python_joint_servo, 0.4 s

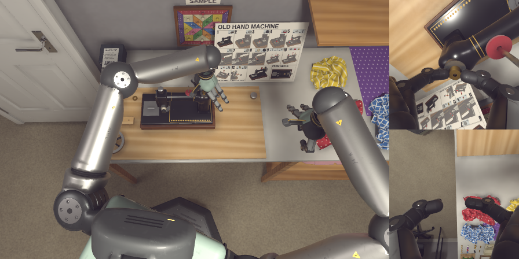R joints 142 33 -133 95 -77 40 113, 544 -270 378, 0 0 -100, 89 45 0, 30, tips 0 -25 129, 23 102 129, 0 23 131, -23 103 129. L joints 112 10 -124 68 -70 31 41, 645 113 218, -1 -1 -100, 26 96 -1, 14, tips 0 18 129, 23 -101 130, 0 -14 131, -23 -98 133. Torso joints 759. Base. Camera 154 -66 1199, 31 14 -94, 40 -92 -1
right.servo_j([2.472, 0.573, -2.321, 1.654, -1.352, 0.702, 1.979])
right.gripper.move(0.030)
right.move_thumb(0.000, -0.025, 0.129)
right.move_index(0.023, 0.102, 0.129)
right.move_middle(0.000, 0.023, 0.131)
right.move_ring(-0.023, 0.103, 0.129)
left.servo_j([1.948, 0.179, -2.163, 1.180, -1.216, 0.544, 0.721])
left.gripper.move(0.014)
left.move_thumb(0.000, 0.018, 0.129)
left.move_index(0.023, -0.101, 0.130)
left.move_middle(0.000, -0.014, 0.131)
left.move_ring(-0.023, -0.098, 0.133)
torso.move(0.759)
base.move(0.000, 0.000, 0.000)

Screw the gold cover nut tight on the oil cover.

right.servo_j([2.471, 0.575, -2.320, 1.656, -1.351, 0.700, 1.981])
right.gripper.move(0.031)
right.move_index(0.023, 0.103, 0.129)
left.servo_j([1.999, 0.170, -2.258, 1.235, -1.109, 0.597, -0.051])
left.gripper.move(0.000)
left.move_thumb(0.000, 0.011, 0.125)
left.move_index(0.023, -0.091, 0.139)
left.move_middle(0.000, -0.005, 0.126)
left.move_ring(-0.023, -0.090, 0.140)
